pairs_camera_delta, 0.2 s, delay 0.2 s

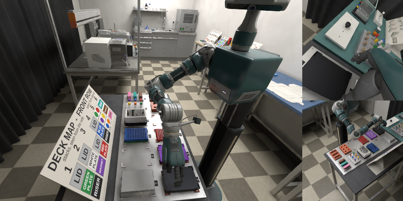R 88 265 548, -5 83 55, 11 55 -83, 91, tips 16 -5 125, 24 99 126, 7 103 126, -10 40 65, -21 39 59. Base. Camera 613, 5 -83 -55

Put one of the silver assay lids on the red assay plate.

position x=-102 y=+2 z=-12 rotation rx=+0.1 ry=-0.3 rz=-0.4 grip=+5 thumb thumb_x=+0 thumb_y=-4 thumb_z=-1 index index_x=+0 index_y=+3 index_z=-1 middle middle_x=+0 middle_y=-1 middle_z=+0 ring ring_x=+0 ring_y=+0 ring_z=+1 little little_x=+0 little_y=+0 little_z=+1
